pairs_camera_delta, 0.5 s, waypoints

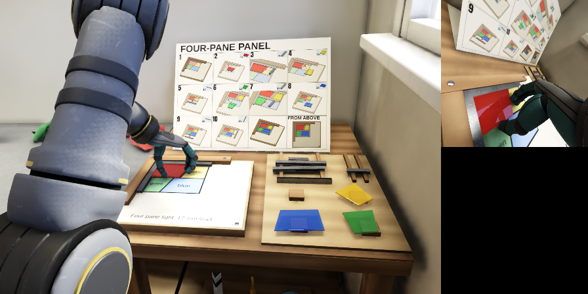R -102 54 766, 7 90 44, 94 -21 28, 41, tips 13 12 104, 20 66 105, 5 66 105. Base. Camera 1269, -7 -90 -44

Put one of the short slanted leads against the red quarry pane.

position x=+42 y=-34 z=-25 rotation rx=+7.1 ry=+1.9 rz=-5.0 grip=+5 thumb thumb_x=+0 thumb_y=-2 thumb_z=+0 index index_x=+0 index_y=+2 index_z=+0 middle middle_x=+0 middle_y=+3 middle_z=+0
